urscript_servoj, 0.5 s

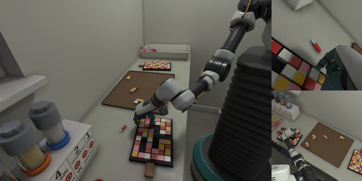R joints 39 2 53 -31 -70 59, 617 -340 27, -1 -3 -100, 57 -82 2, 28, tips 15 16 124, 15 75 126, 7 45 63, -10 43 56, -22 42 51. Torso joints 364. Base. Camera 958 9 526, -56 -64 -53, -72 69 -7
servoj([0.6875, 0.0408, 0.9307, -0.5409, -1.2290, 1.0227])
rq_move(180)
set_thumb([0.015, 0.016, 0.124])
set_index([0.015, 0.075, 0.126])
set_middle([0.007, 0.045, 0.063])
set_ring([-0.010, 0.043, 0.056])
set_little([-0.022, 0.042, 0.051])
set_torso([0.364])
set_base([0.000, 0.000, 0.0000])

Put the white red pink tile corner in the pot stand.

rq_move(160)
set_thumb([0.015, 0.012, 0.124])
set_index([0.015, 0.081, 0.126])
set_middle([0.007, 0.044, 0.069])
set_ring([-0.010, 0.041, 0.062])
set_little([-0.021, 0.040, 0.055])
set_base([0.000, 0.000, 0.0001])
